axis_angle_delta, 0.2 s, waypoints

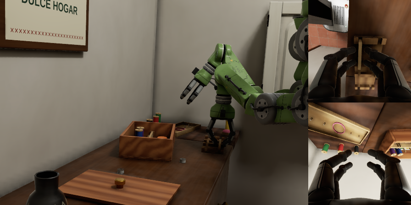R 552 -367 171, 56 12 -82, -22 98 0, 38, tips 19 -26 147, 18 27 147, -18 27 146, -18 -27 147. L 366 -177 37, 0 0 -100, 99 11 0, 19, tips 18 18 147, 18 -17 146, -18 -17 146, -18 17 147. Base. Camera 213 1164 359, 30 -94 -14, -95 -31 5

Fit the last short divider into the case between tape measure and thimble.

right gripper: 3.8; thumb: 0.0 0.0 0.0; index: 0.0 0.0 0.0; middle: 0.0 0.0 0.0; ring: 0.0 0.1 0.0
left position: 0.0 0.0 0.0; gripper: 1.2; thumb: 0.0 -0.5 0.0; index: 0.0 0.4 0.0; middle: 0.0 0.4 0.0; ring: 0.0 -0.5 0.0
base: 0.0 0.0 0.0
